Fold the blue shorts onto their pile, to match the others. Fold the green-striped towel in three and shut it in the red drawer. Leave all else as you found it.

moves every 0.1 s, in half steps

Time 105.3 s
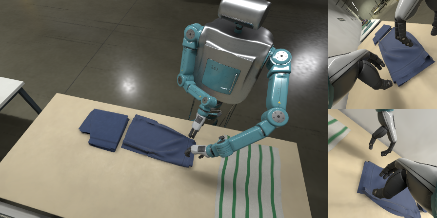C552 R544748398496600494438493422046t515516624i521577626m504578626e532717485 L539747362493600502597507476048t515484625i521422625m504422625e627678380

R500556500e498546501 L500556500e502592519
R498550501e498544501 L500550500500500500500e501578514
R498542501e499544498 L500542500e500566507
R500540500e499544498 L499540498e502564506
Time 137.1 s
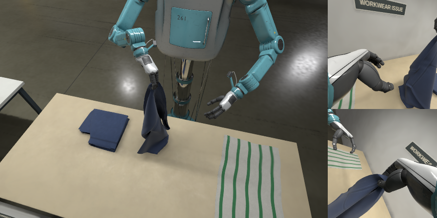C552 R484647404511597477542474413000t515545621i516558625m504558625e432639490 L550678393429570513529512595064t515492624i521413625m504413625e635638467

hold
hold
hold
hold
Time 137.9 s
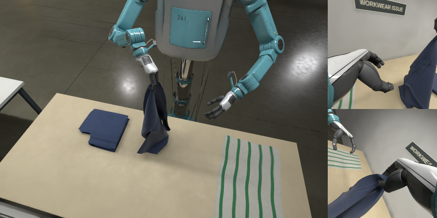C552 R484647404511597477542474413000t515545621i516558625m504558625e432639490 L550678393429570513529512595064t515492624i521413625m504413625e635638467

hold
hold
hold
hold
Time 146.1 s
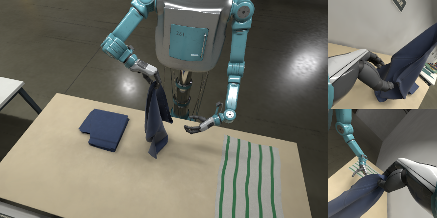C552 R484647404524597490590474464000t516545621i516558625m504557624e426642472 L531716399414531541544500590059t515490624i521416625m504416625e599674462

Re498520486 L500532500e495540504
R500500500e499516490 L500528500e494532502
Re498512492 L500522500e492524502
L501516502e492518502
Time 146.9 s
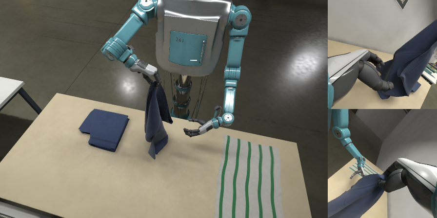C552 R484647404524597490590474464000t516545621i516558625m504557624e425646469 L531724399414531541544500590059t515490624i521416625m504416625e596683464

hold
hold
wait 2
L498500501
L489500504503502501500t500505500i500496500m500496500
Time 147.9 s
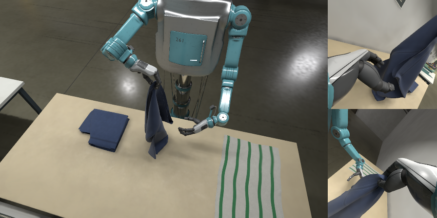C552 R484647404524597490590474464000t516545621i516558625m504557624e425646469 L524724401415529543545500589067t515495624i521412625m504412625e593683464

L451498516501502504500
L449500517503504503500
L449500517503504503500
L451498516
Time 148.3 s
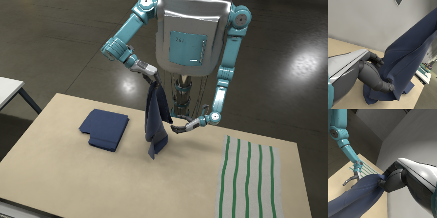C552 R484647404524597490590474464000t516545621i516558625m504557624e425646469 L512724405415526546547500588068t515495624i521412625m504412625e587683464

L454498515501502502500
L462500512501502504500
L470500510
L483500506
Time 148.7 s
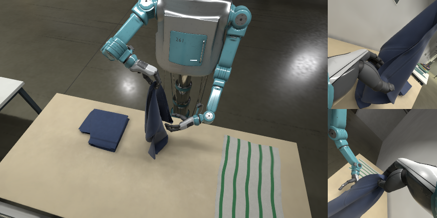C552 R484647404524597490590474464000t516545621i516558625m504557624e425646469 L504723407415524547548500588068t515495624i521412625m504412625e582683465

hold
hold
hold
hold
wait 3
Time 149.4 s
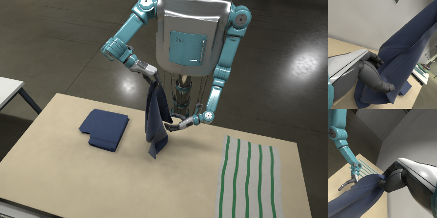C552 R484647404524597490590474464000t516545621i516558625m504557624e425646469 L504723407415524547548500588068t515495624i521412625m504412625e582683465

hold
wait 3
Lt500497500i500503500m500503500
Lt500491500i500509500m500508500
Lt500488500i500513500m500512500
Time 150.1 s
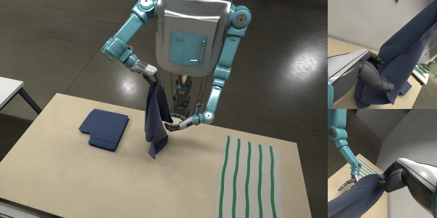C552 R484647404524597490590474464000t516545621i516558625m504557624e425646469 L504723407415524547548500588065t515494624i521414625m504413625e582683465

Lt500488500i500512500m500512500
Lt500490500i500512500m500512500
Lt500490500i500512500m500512500
Lt500491500i500505500m500505500
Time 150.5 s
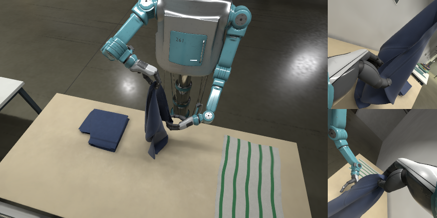C552 R484647404524597490590474464000t516545621i516558625m504557624e425646469 L504723407415524547548500588032t515478625i521431625m504431625e582683465

Lt500497500i500504500m500505500
Lt500496500
Lt500495499i500504499m500502499
Lt501483495i499511497m500506498
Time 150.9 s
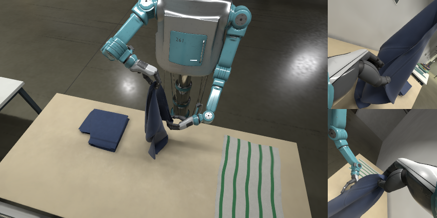C552 R484647404524597490590474464000t516545621i516558625m504557624e425646469 L504723407415524547548500588021t515472624i521436625m504435625e582683465

Lt500498500i500501500m500501500
Lt500493498i500504499m500503499
Lt501490497i500506498m500504499
Lt501487495i500509497m500505498
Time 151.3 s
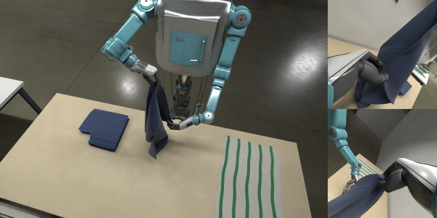C552 R484647404524597490590474464000t516545621i516558625m504557624e425646469 L504723407415524547548500588009t516464622i521441624m504439624e582683465

Lt502482492i499512495m500507497
Lt502480491i499514494m500507497
hold
Lt503480491i500515494m501505499
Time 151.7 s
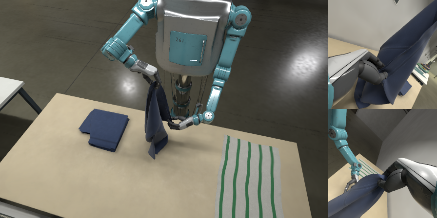C552 R484647404524597490590474464000t516545621i516558625m504557624e425646469 L504723407415524547548500588000t516458621i520443623m504444622e582683465

Li500517494m501506499
Lt503479490i499517493
Lt502478490i497518493m500507498
Lt502477489m500507497
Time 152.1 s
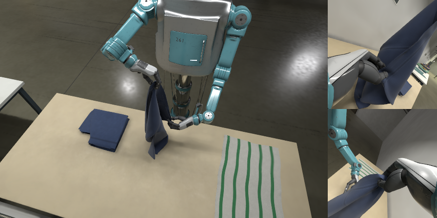C552 R484647404524597490590474464000t516545621i516558625m504557624e425646469 L504723407415524547548500588000t516458621i521444624m505446623e582683465

Li499519492m500507497
Lt504476489m500507497
Li502520491
hold
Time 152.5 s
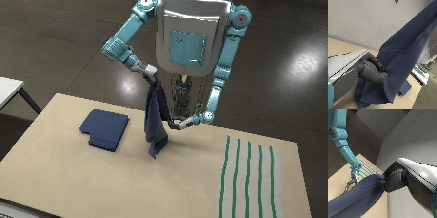C552 R484648404524597490590474464000t516545621i516558625m504557624e425646469 L504723407415524547548500588000t514458622i517444624m504447623e582683465

Lt504476488i502521491m501508497
Lt503476488
hold
Lt502475487m500507496
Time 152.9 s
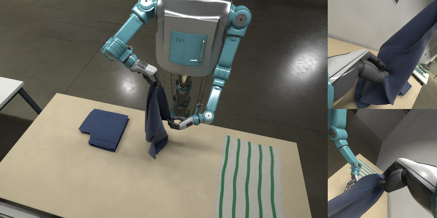C552 R484647404524597490590474464000t516545621i516558625m504557624e425646469 L504723407415524547548500588000t518458622i523444625m505448624e582683465

Li496521490
hold
hold
hold
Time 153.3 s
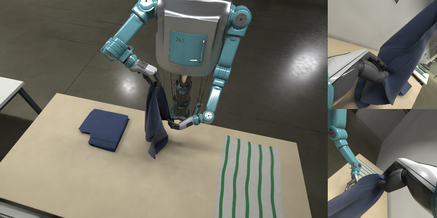C552 R484647404524597490590474464000t516545621i516558625m504557624e425646469 L504723407415524547548500588000t518457622i524444625m504449623e582683465

hold
hold
hold
hold
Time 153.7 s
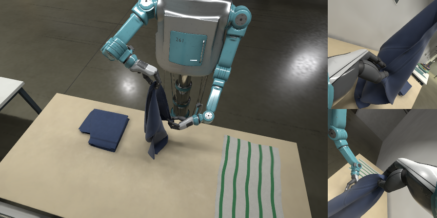C552 R484647404524597490590474464000t516545621i516558625m504557624e425646469 L504723407415524547548500588000t518457622i524444625m504449623e582683465

hold
hold
hold
hold
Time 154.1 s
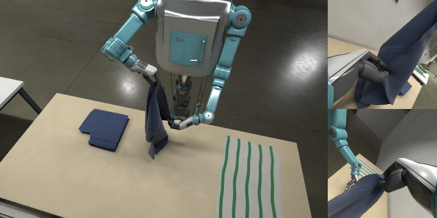C552 R484647404524597490590474464000t516545621i516558625m504557624e425646469 L504723407415524547548500588000t518457622i524444625m504449623e582683465

hold
hold
hold
hold
hold
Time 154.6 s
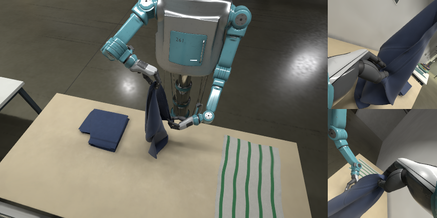C552 R484647404524597490590474464000t516545621i516558625m504557624e425646469 L504723407415524547548500588000t518457622i524444625m504449623e582683465

hold
hold
hold
hold
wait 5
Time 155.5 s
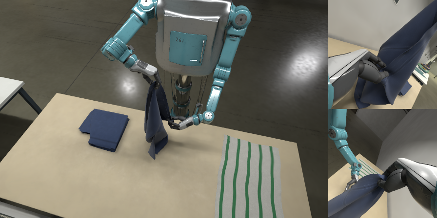C552 R484647404524597490590474464000t516545621i516558625m504557624e425646469 L504723407415524547548500588000t518457622i524444625m504449623e582683465

R496500501500502500500 L511496494496500495500
R494500500500504500500 L522492491493498492500
R491498499498506501500 L527486487492496488500e539508510
R491498499498508501500 L529484486491496486500e551506507
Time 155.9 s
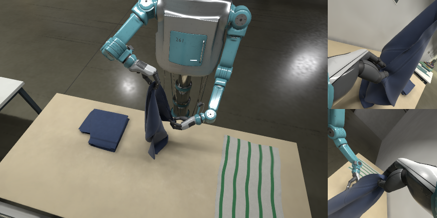C552 R483648404524597489589474462000t516545621i516558625m504557624e425646470 L508722405416531544547501588000t518457622i524444625m504449623e586684466

R491498499498508501500 L533480485489496487500e558502502
R489498499498508501500 L535478484489494485500e559498500
R489498497496508501500 L536474482489494485500e555496501
R487500498496508501500 L538472481486494483500e549494503
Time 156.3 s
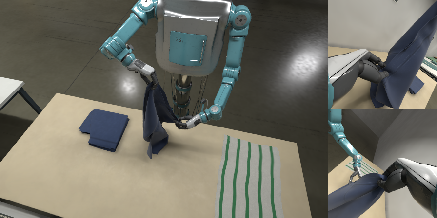C552 R481647404523596486586474457000t516545621i516558625m504557624e423646472 L515718402418543538544503590000t518457622i524444625m504449623e598683466

R487500498498510501500 L538468481486494482500
R487498498498510501500 L540464481485494480500
R485498499496510501500 L540460481485492480500
R485498499496512501500 L539456479483492480500
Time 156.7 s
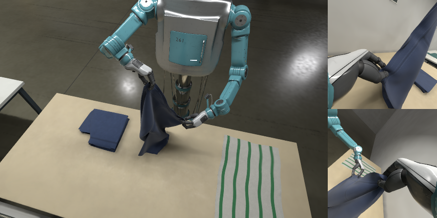C552 R477647403521596483583473451000t516545621i516558625m504557624e421647474 L524711397424559529540507592000t518457622i524444625m504449623e608682467

R485498499498512501500 L537450479482492478500
R484500497498512501500 L536446480484492476500
R484500497496512501500 L535444478484492476500
R484498497496512501500 L533442479482492478500
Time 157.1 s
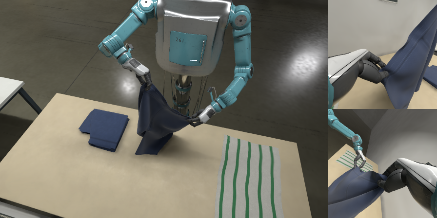C552 R475648402519596480579473445000t516545621i516558625m504557624e419647477 L531702393433572518536511593000t518457622i524444625m504449623e614679465

R482498497496512501500 L529438480482492478500
R482500497496512501500 L525434481482492476500
R485500499496512501500 L524432482484492476500
R484498497496512501500 L520432485484494476500
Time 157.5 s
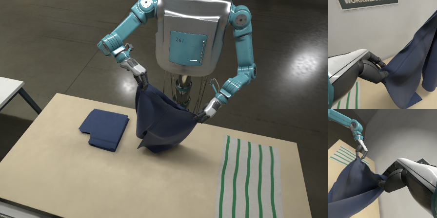C552 R471648401516596475574472438000t516545621i516558625m504557624e418647480 L538688388447585502532518593000t518457622i524444625m504449623e616677461

R484498497498512501500 L516432484482494476500
R484500497498512501500 L512432486482492478500
R485500499496510501500 L510432486485492480500
R485498499496510501500 L506434487487494479500
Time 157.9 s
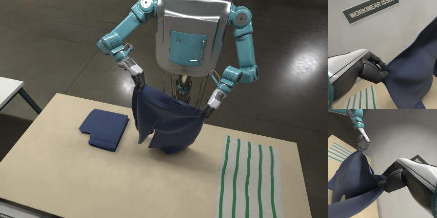C552 R467648401513595472568471433000t516545621i516558625m504557624e416648482 L542673384461591489531524592000t518457622i524444625m504449623e615673453

R487498498498510501500 L505436488487494479500
R487498498498510501500 L501438491486494482500
R487500498498510501500 L499440492486494482500t501475488
R487500498496510501500 L499444492488494483500
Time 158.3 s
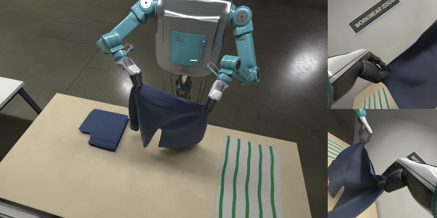C552 R465647400511595470564470429000t516545621i516558625m504557624e416648484 L542662382473594479530529591000t518457622i525444625m504449623e611668443

R489500497496508501500 L498448492491494484500
R489498499499506503500 L496452495491496486500m501507497
R489498499499506503500 L496458495489496487500i495522490
R489498499498506501500 L496464495492496488500t501475487
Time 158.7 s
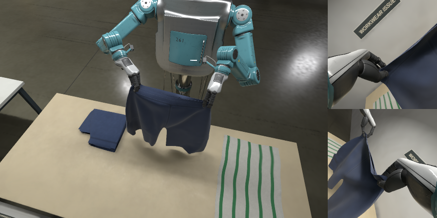C552 R463647400509594468560469426000t516545621i516558625m504557624e415648485 L541650380486594470530533589000t518456622i524443626m504449624e606662435

L499478496i496523489
Li498524489
R496500499501502502500 L506500498
R496500501
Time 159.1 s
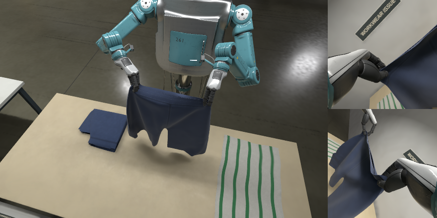C552 R462647399509594467559468426000t516545621i516558625m504557624e415648485 L541647380488594468531534589000t518456622i523443626m504449624e604660433

hold
hold
hold
hold
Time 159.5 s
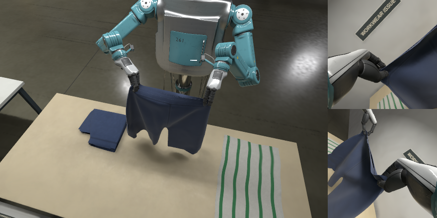C552 R462647399509594467559468425000t516545621i516558625m504557624e415648485 L541647380488594468531534589000t519456622i523443626m504450624e604660433

hold
hold
hold
hold
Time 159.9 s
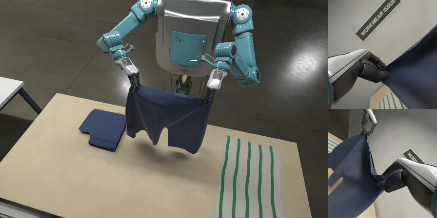C552 R462647399508594467559469425000t516545621i516558625m504557624e415648485 L541647380488594468531534589000t519456622i523443626m504450624e604660433

hold
hold
hold
hold
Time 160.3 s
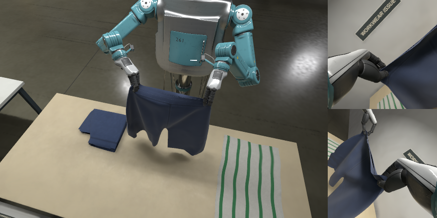C552 R462647399508594467559469425000t516545621i516558625m504557624e415648485 L541647380488594468531534589000t519456622i523443626m504450624e604660433

hold
hold
hold
hold
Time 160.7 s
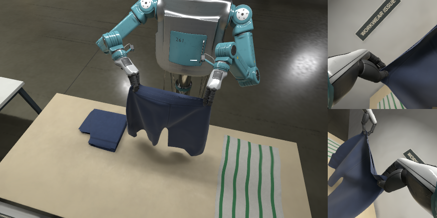C552 R462647399508594467559469425000t516545621i516558625m504557624e415648485 L541647380488594468531534589000t519456622i523443626m504450624e604660433

hold
hold
hold
hold
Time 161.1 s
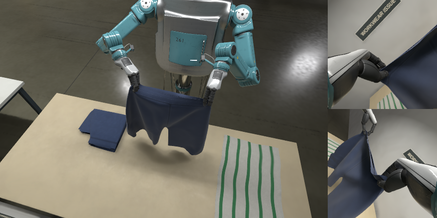C552 R462647399508594467559469425000t516545621i516558625m504557624e415648485 L541647380488594468531534589000t519456622i523443626m504450624e604660433

hold
hold
hold
hold
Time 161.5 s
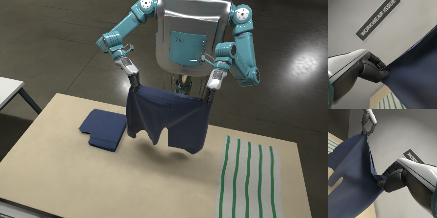C552 R462647399508594467559469425000t516545621i516558625m504557624e415648485 L541647380488594468531534589000t519456622i523443626m504450624e604660433

hold
hold
hold
hold
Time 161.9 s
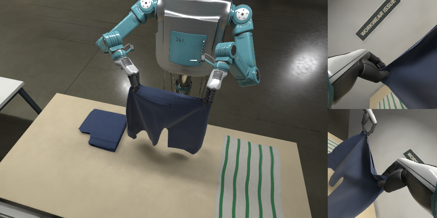C552 R462647399508594467559469425000t516545621i516558625m504557624e415648485 L541647380488594468531534589000t519456622i523443626m504450624e604660433

hold
hold
hold
hold
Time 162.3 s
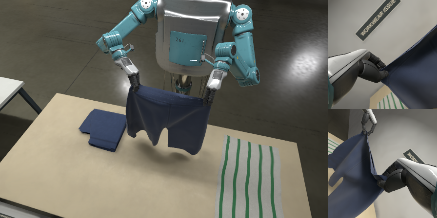C552 R462647399508594467559469425000t516545621i516558625m504557624e415648485 L541647380488594468531534589000t519456622i523443626m504450624e604660433

hold
hold
hold
hold
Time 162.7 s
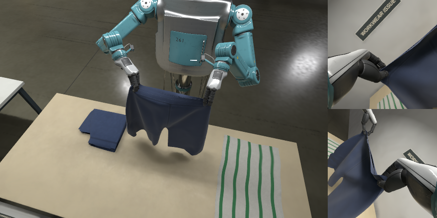C552 R462647399508594467559469425000t516545621i516558625m504557624e415648485 L541647380488594468531534589000t519456622i523443626m504450624e604660433

hold
hold
hold
hold
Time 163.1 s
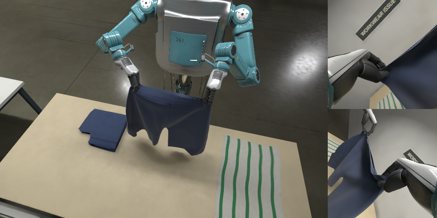C552 R462647399508594467559469425000t516545621i516558625m504557624e415648485 L541647380488594468531534589000t519456622i523443626m504450624e604660433

hold
hold
hold
hold
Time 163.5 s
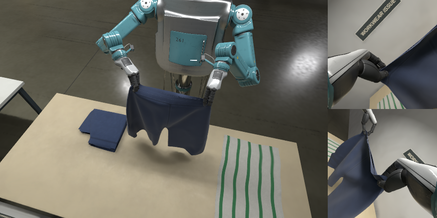C552 R462647399508594467559469425000t516545621i516558625m504557624e415648485 L541647380488594468531534589000t519456622i523443626m504450624e604660433

hold
hold
hold
hold
